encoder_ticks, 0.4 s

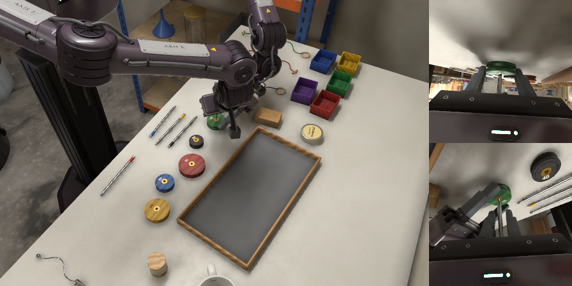R joints 79 -8 -105 49 -71 35 4, 426 130 863, -48 32 -82, -57 -82 1, 20. L joints 73 48 -111 82 -39 44 20, 423 134 819, -27 -75 -60, 94 -34 0, 54. Torso joints 755. Camera 846 -446 1571, -38 52 -77, 81 59 0
2947,1956,856,2602,1240,2451,2089,20,2875,2598,781,2986,1608,2547,2273,54,755

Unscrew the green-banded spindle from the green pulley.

2794,2228,1063,3004,1397,2052,2573,20,2875,2600,781,2987,1608,2547,2271,45,755
